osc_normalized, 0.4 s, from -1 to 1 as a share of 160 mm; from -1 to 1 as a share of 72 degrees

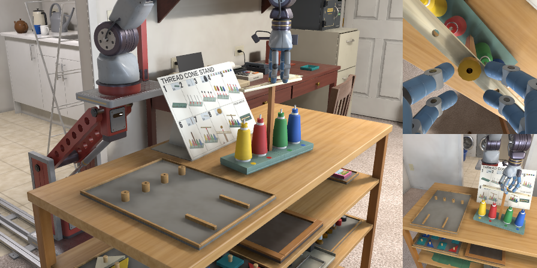R 805 155 279, 0 0 -100, -61 79 0, 33, tips 18 -25 147, 18 24 146, -18 23 146, -18 -23 146. Base. Camera 1521 -1093 564, -61 73 -32, 77 64 0

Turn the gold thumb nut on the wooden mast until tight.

[-0.077, 0.036, 0.001, 0.000, 0.000, 0.624, 0.68, 0.000, 0.042, -0.003, 0.000, -0.042, 0.000, 0.000, -0.021, 0.001, 0.000, 0.021, 0.001, 0.000, 0.000, 0.000]
